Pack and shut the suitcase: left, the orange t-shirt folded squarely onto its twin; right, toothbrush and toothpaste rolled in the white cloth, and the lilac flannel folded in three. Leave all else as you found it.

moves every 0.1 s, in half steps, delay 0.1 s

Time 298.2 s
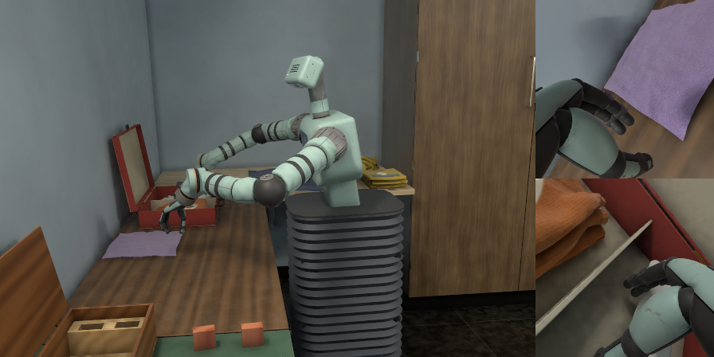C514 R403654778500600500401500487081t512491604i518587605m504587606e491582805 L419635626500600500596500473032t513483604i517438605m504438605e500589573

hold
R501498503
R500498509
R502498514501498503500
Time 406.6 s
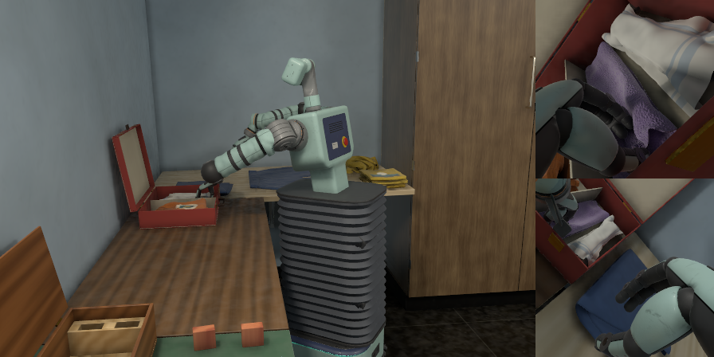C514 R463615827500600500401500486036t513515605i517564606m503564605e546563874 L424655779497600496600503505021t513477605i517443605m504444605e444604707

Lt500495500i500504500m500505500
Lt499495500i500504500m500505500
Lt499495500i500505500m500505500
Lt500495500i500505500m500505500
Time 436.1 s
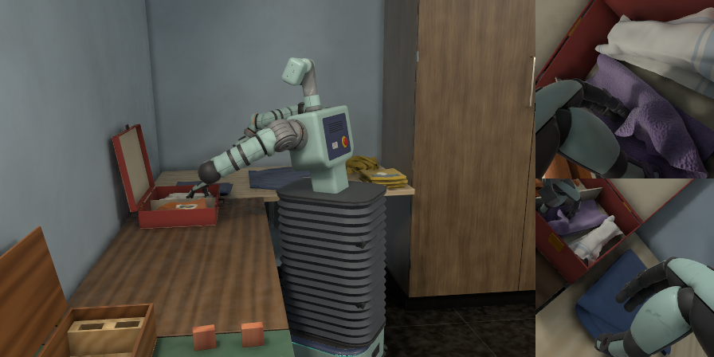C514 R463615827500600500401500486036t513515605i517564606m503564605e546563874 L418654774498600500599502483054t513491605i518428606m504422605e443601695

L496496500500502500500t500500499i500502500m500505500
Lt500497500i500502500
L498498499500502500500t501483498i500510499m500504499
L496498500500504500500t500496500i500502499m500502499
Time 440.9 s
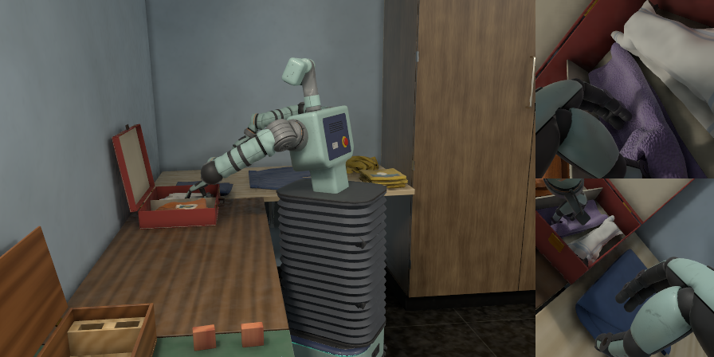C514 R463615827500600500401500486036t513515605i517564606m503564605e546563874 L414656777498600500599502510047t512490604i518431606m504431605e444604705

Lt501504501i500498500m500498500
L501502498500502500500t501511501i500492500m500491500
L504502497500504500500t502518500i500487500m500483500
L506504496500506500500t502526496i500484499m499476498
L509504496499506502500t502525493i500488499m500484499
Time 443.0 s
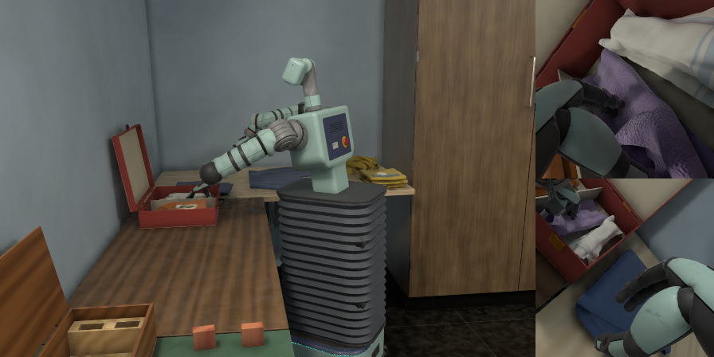C514 R463615827500600500401500486036t513515605i517564606m503564605e546563874 L418656775497600501600503492081t516508604i518411604m503412605e443603698

L500504496t492497500
Lt493498500m500501501
L502502496501502503500
Lm499500500
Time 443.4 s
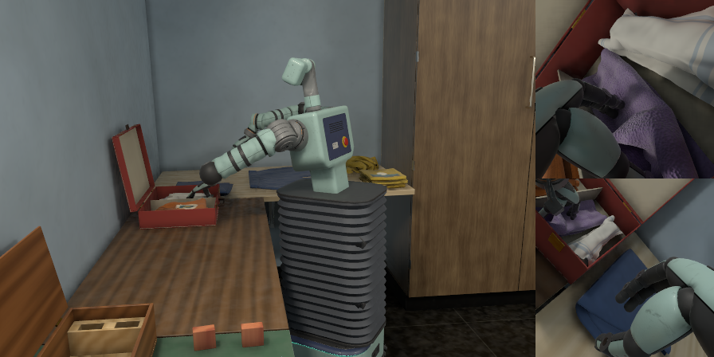C514 R463615827500600500401500486036t513515605i517564606m503564605e546563874 L418656775497600500600503491081t511508604i518411604m504412606e443603698

Lt498498500
Lm500499500
Lt499499500m500499500
Lt500499500m500499500
Lm500499500
Lt501499500
Lt501499500m500499499
Lt502499500m500499499
hold
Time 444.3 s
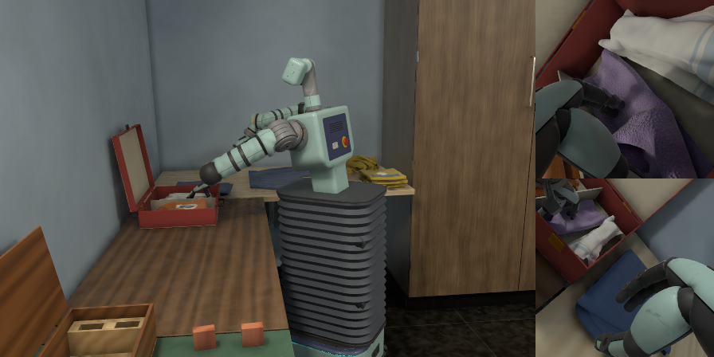C514 R463615827500600500401500486036t513515605i517564606m503564605e546563874 L419656775496600501599504490081t511508603i518411604m503410605e443603697

Lt503498500m500499500
hold
Lt503498500
Lt503498500
Lt504497501
Lm500501500
hold
Lt504497501
L501502498t505497501
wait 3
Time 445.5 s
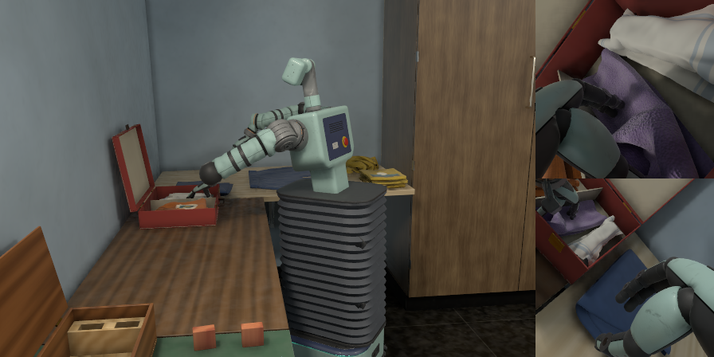C514 R463615827500600500401500486036t513515605i517564606m503564605e546563874 L418656775497600501599503490081t512508603i518411604m503410606e443603697

hold
Lt505498501m500500501
hold
hold
Lt505498500
Lt505498500
hold
Lm500500499
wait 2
Lt503498500
L500502500
hold
L500502500499498502500t502498500
L500502500499496502500t502498501
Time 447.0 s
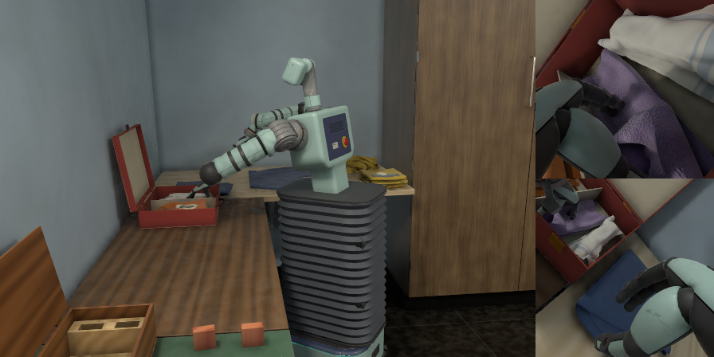C514 R463615827500600500401500486036t513515605i517564606m503564605e546563874 L419656775497600501599503490081t514508602i518411604m504410605e443603697

Lm500500501
L499502502501496503500t502498501
L499502502
L499502502500496500500
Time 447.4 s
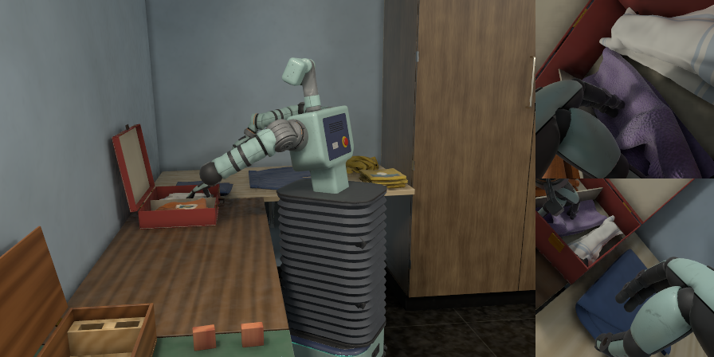C514 R463615827500600500401500486036t513515605i517564606m503564605e546563874 L418656775496600500600504492081t513509602i518411604m504411606e443603698

L499502502500494500500m500499500
L497502501
L497502501500494500500
L497502501500494500500
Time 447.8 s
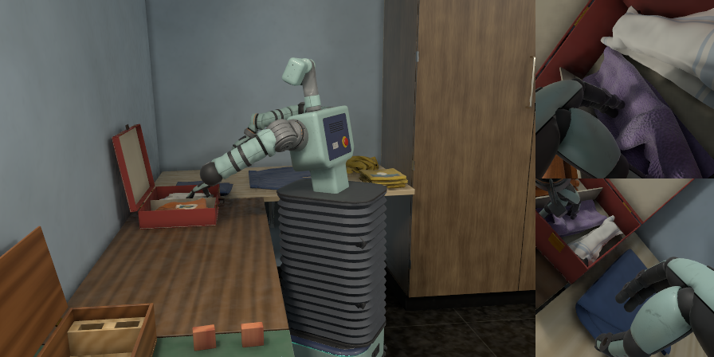C514 R463615827500600500401500486036t513515605i517564606m503564605e546563874 L418656775497600500600503496081t513508603i518411604m504411606e444604700

L498502499499494502500m500498499
L498502499500494500500
L499502502500496500500t502498500m499498499
L499502502501496503500
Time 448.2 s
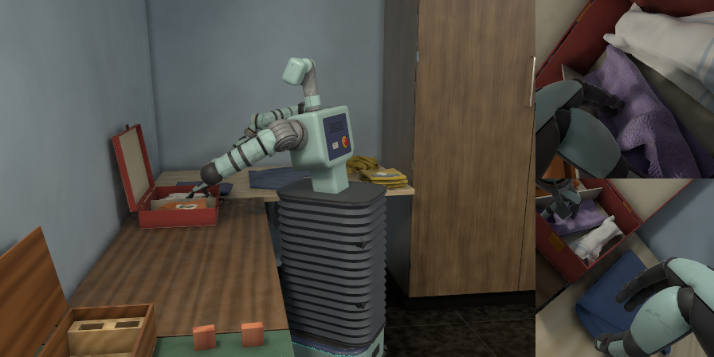C514 R463615827500600500401500486036t513515605i517564606m503564605e546563874 L417656776497600499600503499081t513508603i518411604m504410605e444604701

L500502500501494503500
L498502499
L497502501500496500500m500501501
hold
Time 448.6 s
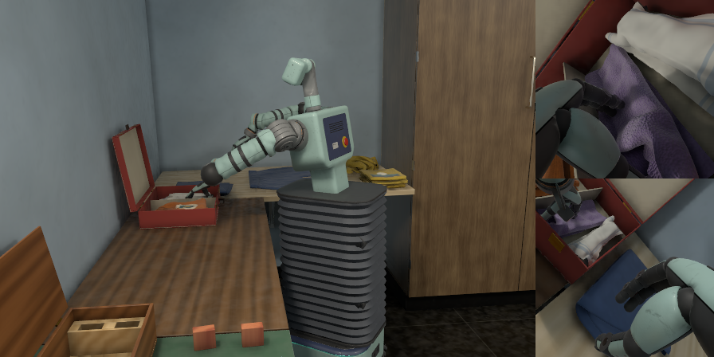C514 R463615827500600500401500486036t513515605i517564606m503564605e546563874 L417656776497600500600503502081t513508602i518411604m503409605e444605702

hold
L500502500499498502500m501501500
hold
L501502498
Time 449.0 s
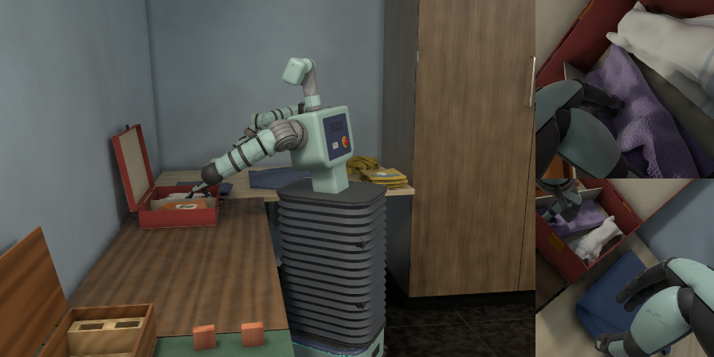C514 R463615827500600500401500486036t513515605i517564606m503564605e546563874 L417656776497600499600503503081t513508603i518411604m503410605e444605702

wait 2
L500494500
L500486500
L502476501503498499500
L503466499t499503501
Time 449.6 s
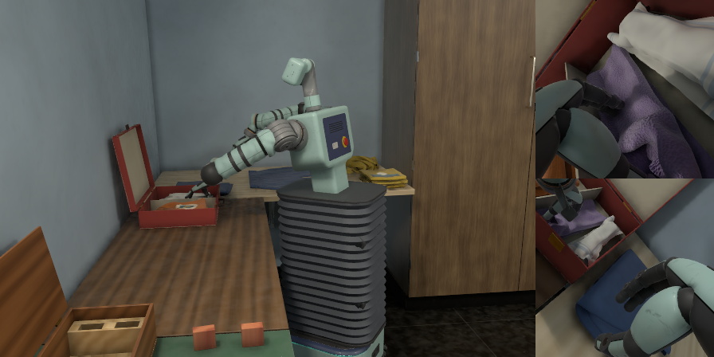C514 R463615827500600500401500486036t513515605i517564606m503564605e546563874 L417655776497600499600503503081t515507603i518411604m504411605e444604702

L503462499500500496500t498504501
L506460501499500493500t498503500
L510460503500498491500
L512462504498498490500
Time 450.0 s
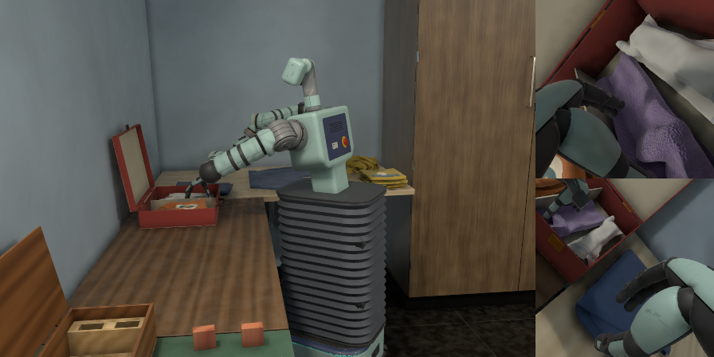C514 R463615827500600500401500486036t513515605i517564606m503564605e546563874 L418647776501600500600499504081t513510603i518411604m504411605e442601702

L515464505498498490500
L518470505500498491500e493480510
L517476502499500493500
L513482500498500495500
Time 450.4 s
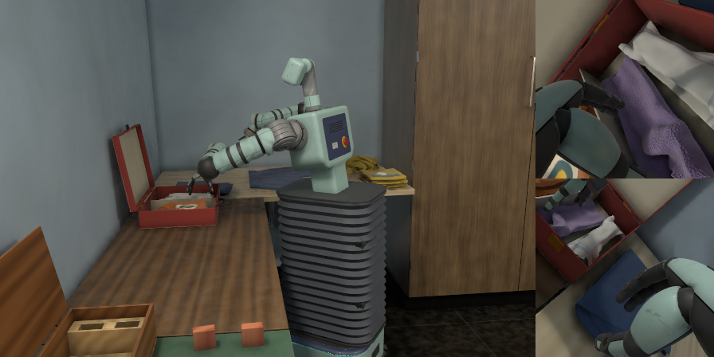C514 R463615827500600500401500486036t513515605i517564606m503564605e546563874 L421640778508600500600492505081t513510603i518411604m504411605e441597704

L506488501
hold
hold
hold
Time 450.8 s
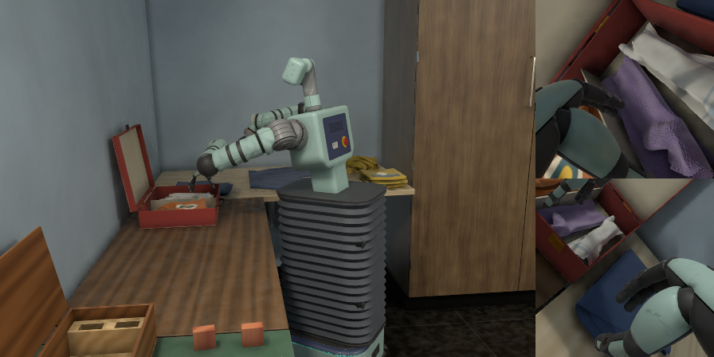C514 R463615827500600500401500486036t513515605i517564606m503564605e546563874 L422639778510599499599490505081t513510603i518411604m504411605e440596704

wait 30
Lt500501500i500499500m500499500
Lt500506498i500493497m500496498
Lt498512494i500486492m500489494
Lt499517489i500484489m500483489
Lt500515488i500485489m500483488
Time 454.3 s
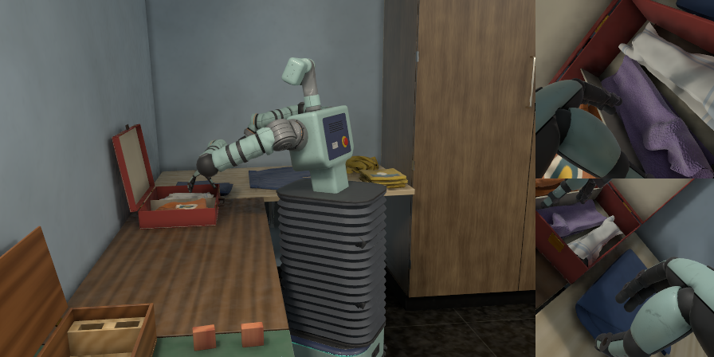C514 R463615827500600500401500486036t513515605i517564606m503564605e546563874 L422639778510599499599490505081t512518600i518403601m504404602e440596704

Lt500510491i500489491
Li500494494m500494495
Lt500502498
hold
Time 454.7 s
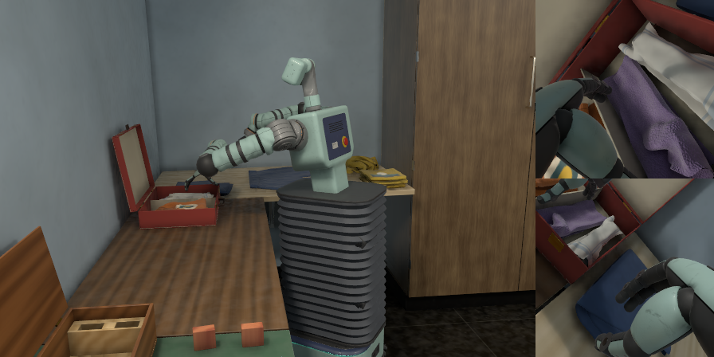C514 R463615827500600500401500486036t513515605i517564606m503564605e546563874 L422639778510599499599490505081t512531590i518390590m504390591e440596704

L496496498t501495504i500506505m500505504
L486498497501500503500t500490507i500505504
L474498498t500491507i500506504m500505504
L467500499500500504500t500499501i500506504m500505504
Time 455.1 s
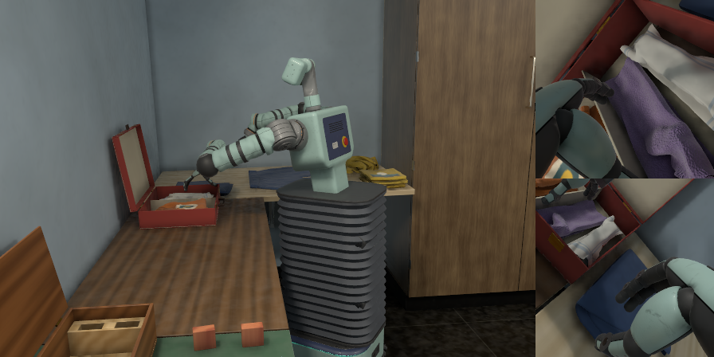C514 R463615827500600500401500486036t513515605i517564606m503564605e546563874 L419639778509600499599491505081t513525594i518394594m504394594e440596704

L464504500501500507500t500502500m500505504
L464506500501500507500t500502499
L469510500499500506500t500499501
L475518501499500506500t500497502i500501501
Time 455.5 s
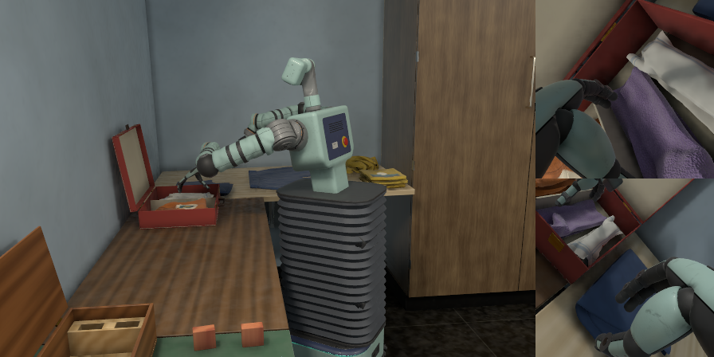C514 R463615827500600500401500486036t513515605i517564606m503564605e546563874 L411641778505600499600495505081t513525595i518399597m504399598e440597704

L481526502501500507500t500495502i500504502m500503501
L487532500t500499500i500500501m500501500
L492532498501500503500t500496502i500503502m500502501
L496528498501500503500t500501500i500499499m500499499
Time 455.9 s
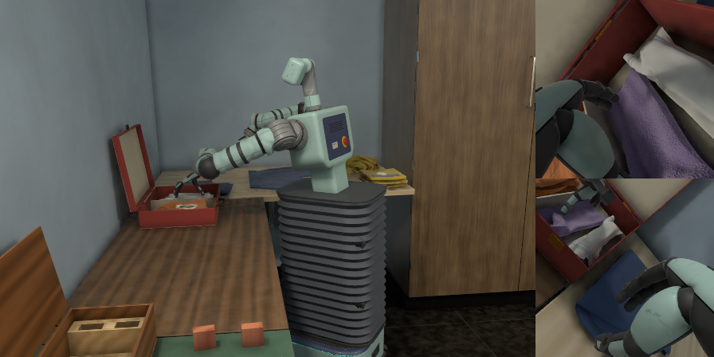C514 R463615827500600500401500486036t513515605i517564606m503564605e546563874 L406648778501600499600499505081t513521597i517401598m504401599e442600706

L500518500i500499499m500499500
hold
L501498498499500502500
L501496498
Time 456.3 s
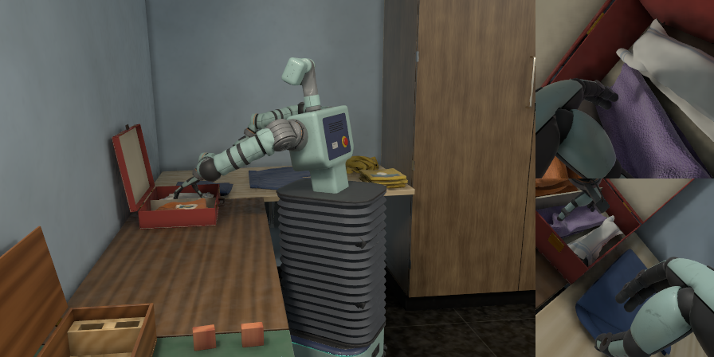C514 R463615827500600500401500486036t513515605i517564606m503564605e546563874 L406651778501600499600499505081t513522597i518400598m504400599e442601706

hold
L503498499
L502502501498500499500
L503506504496498500500
L503510504493498501500
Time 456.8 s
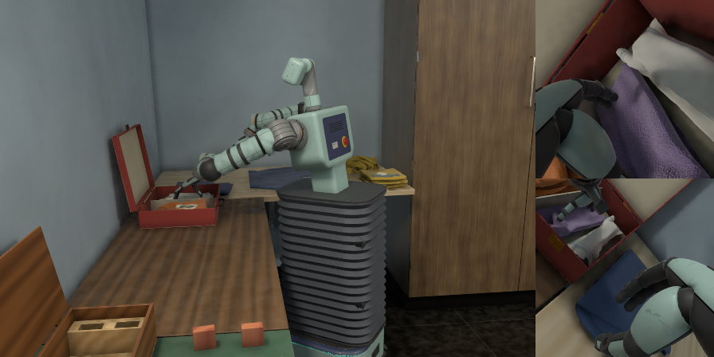C514 R463615827500600500401500486036t513515605i517564606m503564605e546563874 L406652779500600497600500506081t513522597i518400598m504400599e443601707

L504514504493498501500
L503516504496498500500
L504516502496500500500
L504512500
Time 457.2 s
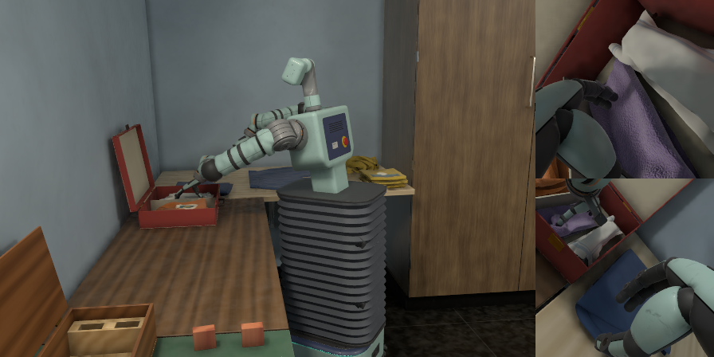C514 R463615827500600500401500486036t513515605i517564606m503564605e546563874 L406656780500600493600500507081t513522597i518400598m504400599e444603711

L503506499
hold
hold
Lt500499500
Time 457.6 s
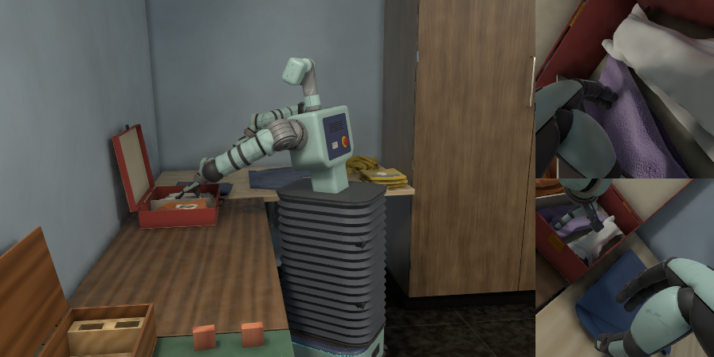C514 R463615827500600500401500486036t513515605i517564606m503564605e546563874 L406658780500600492600500507081t513521597i518400598m504399599e444604711

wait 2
L502498496
L502498492
L503498490
L501498489
L501498489m499500500
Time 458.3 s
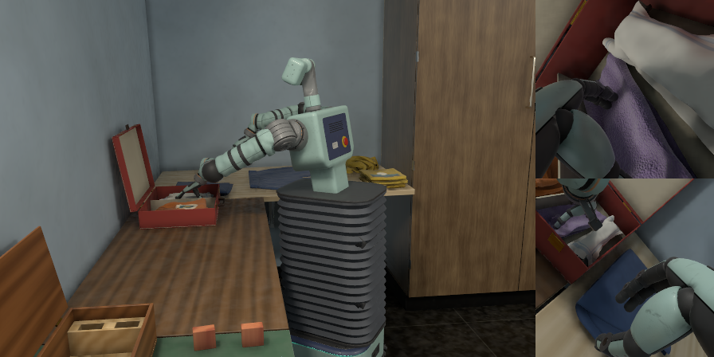C514 R463615827500600500401500486036t513515605i517564606m503564605e546563874 L407658779500600492600500507081t513521597i518400598m504399599e444604710

L503498490
L502498492t500501500
L501498494
hold
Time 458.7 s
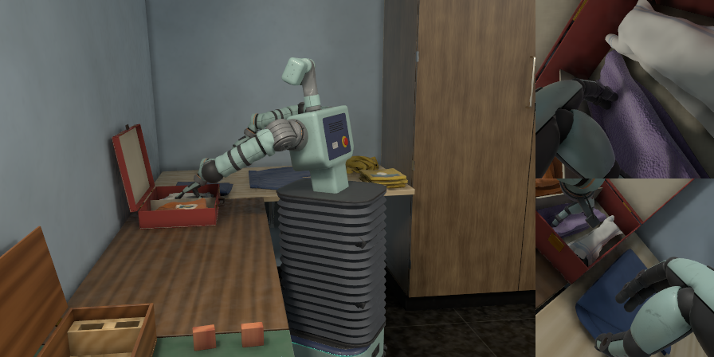C514 R463615827500600500401500486036t513515605i517564606m503564605e546563874 L407658777500600492600500507081t513521597i518400598m503399599e444604708

hold
hold
L502498496498502499500
L503498495t499499501
L504498493500504500500m500501500
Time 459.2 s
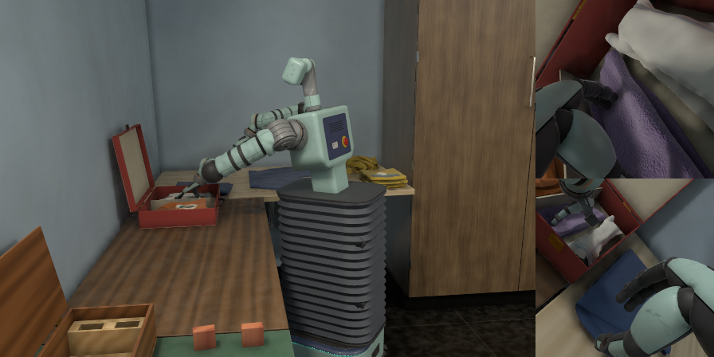C514 R463615827500600500401500486036t513515605i517564606m503564605e546563874 L407658776500600491600500506081t513522597i518400597m503399599e444604708

L504498493
L503498495500504500500
L503498495499504502500
hold
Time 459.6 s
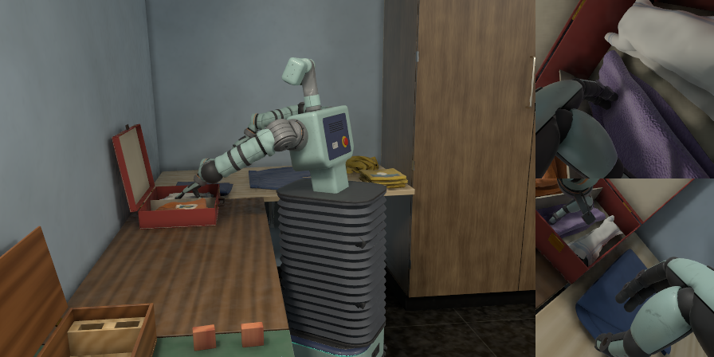C514 R463615827500600500401500486036t513515605i517564606m503564605e546563874 L407658775500600491600500503081t513522598i518400597m504399599e444603706

L502498496500502500500t499499500
hold
hold
L501488498t498499500
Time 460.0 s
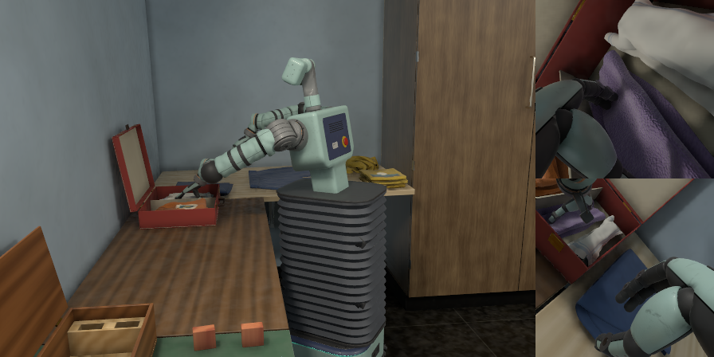C514 R463615827500600500401500486036t513515605i517564606m503564605e546563874 L407658775500600491600500502081t513522597i518400597m504400599e444603706

L501476498502500501500
L502464501504500500500t499500500
L504456502505498498500t501500500
L512450504504496496500e489478499
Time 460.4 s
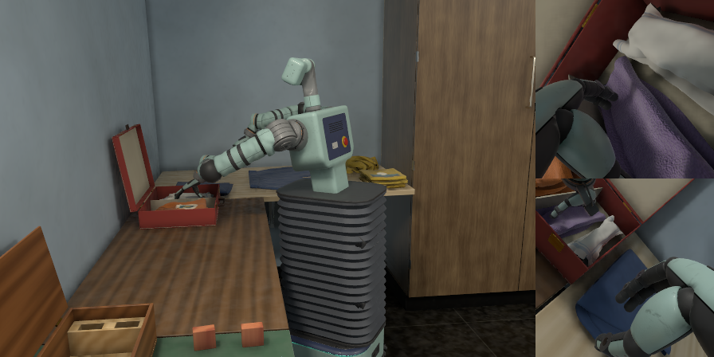C514 R463615827500600500401500486036t513515605i517564606m503564605e546563874 L407652775500600493600500502081t512521597i518400597m503400599e443602705

L518448505505496494500
L522452505504496493500
L530458504504496491500t500501500
L536466505504498493500
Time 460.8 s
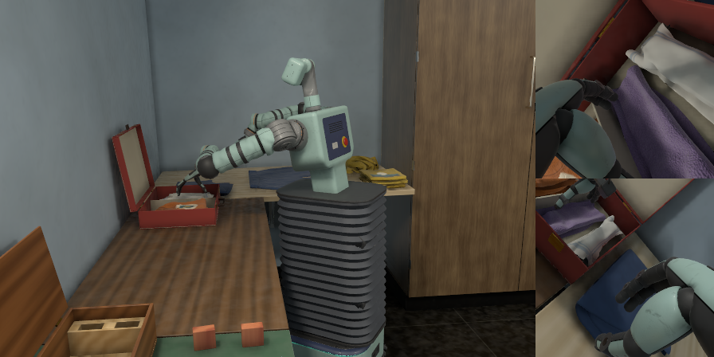C514 R463615827500600500401500486036t513515605i517564606m503564605e546563874 L412641777506600497600494505081t513521598i518400597m503400599e441597704

L537474503503500495500
L533482501501500494500
L526488502
L515492501501500498500
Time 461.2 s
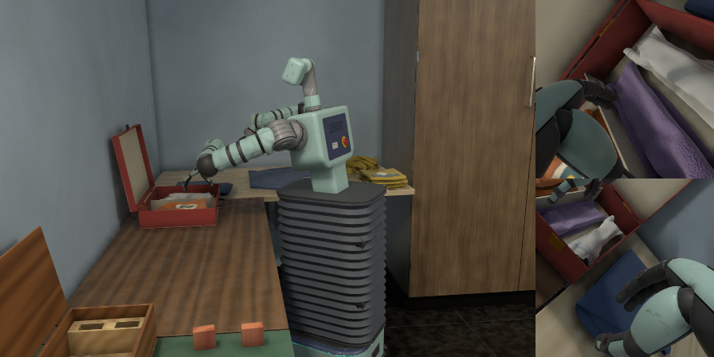C514 R463615827500600500401500486036t513515605i517564606m503564605e546563874 L419637778510600498599490506081t513522598i518400597m503400599e440596704

hold
hold
hold
L496484494501500503500t500494503i500506503m500505503
L491470491499500506500t500488506i500511507m500511507
